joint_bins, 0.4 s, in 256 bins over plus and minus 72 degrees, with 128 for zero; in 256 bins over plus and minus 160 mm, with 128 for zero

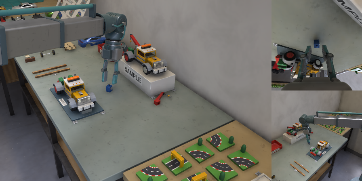R joints 50 81 172 172 -3 -96 -8, 518 -568 53, -20 17 -97, -67 -75 1, 34. Torso joints 708. Base. Camera -474 -401 620, 82 -23 -53, -26 -96 1

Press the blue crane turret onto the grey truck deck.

128 126 129 129 129 130 128 91 128 128 128 128
